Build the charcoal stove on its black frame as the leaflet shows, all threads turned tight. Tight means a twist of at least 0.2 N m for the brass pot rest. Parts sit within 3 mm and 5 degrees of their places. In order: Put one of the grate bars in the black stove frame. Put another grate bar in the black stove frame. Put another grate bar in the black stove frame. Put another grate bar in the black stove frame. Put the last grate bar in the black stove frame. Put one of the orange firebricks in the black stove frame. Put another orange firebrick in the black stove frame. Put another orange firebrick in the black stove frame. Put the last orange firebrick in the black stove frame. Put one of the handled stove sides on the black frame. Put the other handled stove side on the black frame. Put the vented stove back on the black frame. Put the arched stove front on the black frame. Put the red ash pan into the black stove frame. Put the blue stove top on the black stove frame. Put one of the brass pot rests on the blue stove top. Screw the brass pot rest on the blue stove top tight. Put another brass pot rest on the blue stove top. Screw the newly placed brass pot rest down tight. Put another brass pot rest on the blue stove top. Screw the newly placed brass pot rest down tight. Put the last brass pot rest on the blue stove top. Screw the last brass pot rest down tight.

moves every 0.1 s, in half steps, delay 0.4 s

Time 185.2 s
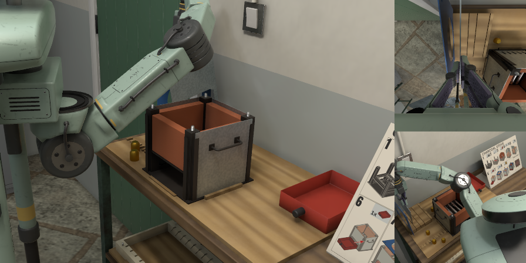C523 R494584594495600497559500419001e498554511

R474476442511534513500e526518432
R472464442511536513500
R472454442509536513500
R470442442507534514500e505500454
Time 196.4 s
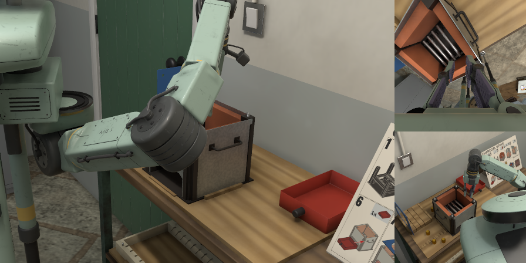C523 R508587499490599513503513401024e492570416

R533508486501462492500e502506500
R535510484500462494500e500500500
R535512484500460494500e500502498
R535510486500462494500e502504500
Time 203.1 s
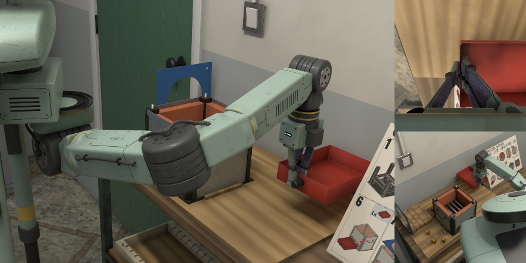C523 R559617473500600500578500562002e495580414

R467408480502496498500
R469420482502496498500
R477436488500496500500
R485460493e484476503
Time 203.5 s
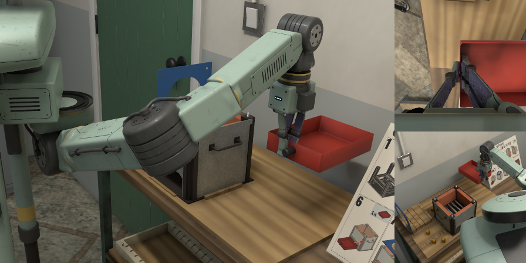C523 R550596468500600500576500565002e489571412

R494480496e486484501
hold
R500498500502500498500
hold
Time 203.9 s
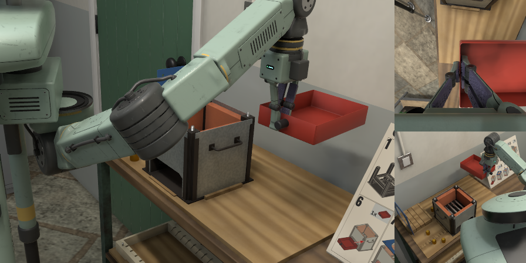C523 R544581465500600500574500567002e484563413

R500498500502500496500
B499502499
B497506498
R500496502502500498500 B494512496
R498496502 B491518494
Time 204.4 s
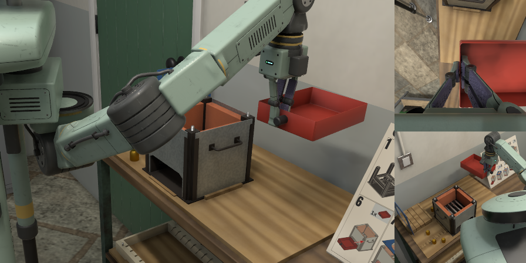C523 R544580465499600500574500567002e483561413

B489522492
B487527490
B485530489
B483534487
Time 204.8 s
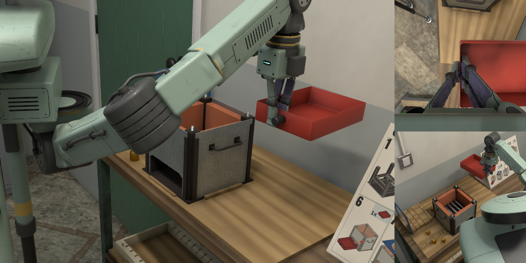C523 R543580465500600501574499567002e481561414

B482537486
B481540485
B480541485
B479544484
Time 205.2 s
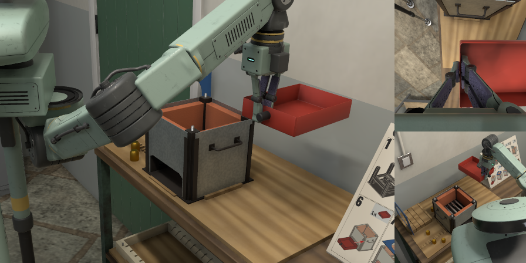C523 R535580470500600501576499565002e472562421

B479544484
B478545484
B478545484
B478545484
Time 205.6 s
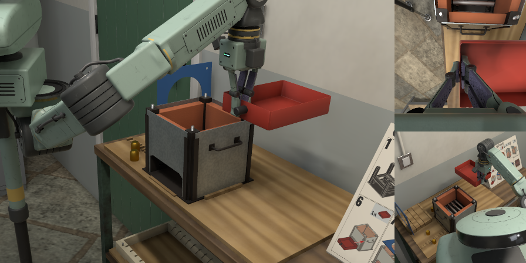C523 R524580478500600501579499561002e459562431

B479543484
B481540485
B482537486
B483536487
